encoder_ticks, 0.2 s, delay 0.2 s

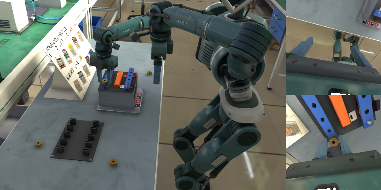R joints 90 -8 -89 45 -90 91 159, 553 58 154, 0 0 -100, -96 28 0, 34. L joints -14 128 38 121 131 -86 47, 328 257 330, 0 0 -100, 0 -100 0, 110. Torso joints 380. Base. Camera 336 1124 824, 4 -82 -57, -100 -7 4
3077,1959,1032,2555,1023,3081,3851,34,1890,3501,2480,3428,3538,1068,2586,110,380,0,0,2048

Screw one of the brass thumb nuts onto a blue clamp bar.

3077,1956,1030,2549,1024,3081,3278,34,1890,3501,2479,3428,3537,1068,2586,110,380,0,0,2048
